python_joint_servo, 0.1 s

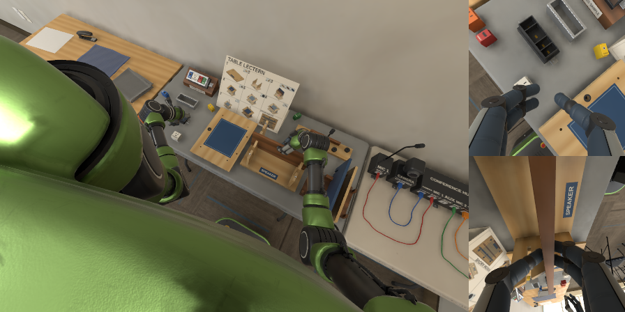R joints -21 14 76 11 -49 -155, 566 48 923, -10 44 -89, -99 -4 10, 5, tips 0 -11 144, 12 11 146, -12 12 146. L joints 53 7 81 46 -77 71, 456 563 904, 28 22 -93, 73 -68 5, 21, tips 0 20 145, 12 -18 147, -12 -18 147. Torso joints 783. Base. Camera 86 32 1765, 35 20 -91, 50 -87 0
right.servo_j([-0.363, 0.237, 1.331, 0.191, -0.855, -2.705])
right.gripper.move(0.005)
right.move_thumb(0.000, -0.011, 0.144)
right.move_index(0.012, 0.011, 0.146)
right.move_middle(-0.012, 0.012, 0.146)
left.servo_j([0.917, 0.130, 1.412, 0.808, -1.345, 1.239])
left.gripper.move(0.021)
left.move_thumb(0.000, 0.020, 0.145)
left.move_index(0.012, -0.018, 0.147)
left.move_middle(-0.012, -0.018, 0.147)
torso.move(0.783)
base.move(0.000, 0.000, 0.000)

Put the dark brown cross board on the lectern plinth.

right.servo_j([-0.362, 0.242, 1.265, 0.203, -0.795, -2.722])
right.gripper.move(0.000)
right.move_thumb(0.000, 0.018, 0.127)
right.move_index(0.012, -0.017, 0.131)
right.move_middle(-0.012, -0.013, 0.133)
left.move_index(0.012, -0.019, 0.146)
left.move_middle(-0.012, -0.019, 0.146)
